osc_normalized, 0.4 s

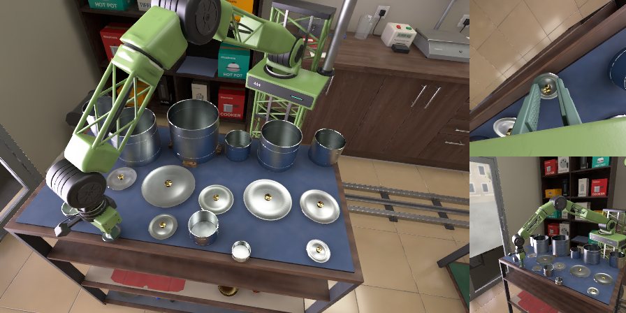R 1064 -102 915, 0 0 -100, 0 -100 0, 28. Base. Camera 1196 339 1610, -62 -30 -72, -49 87 6

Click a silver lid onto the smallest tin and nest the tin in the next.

[-0.002, 0.000, -0.038, 0.000, 0.000, 0.000, 0.99, 0.000, 0.000, 0.000]
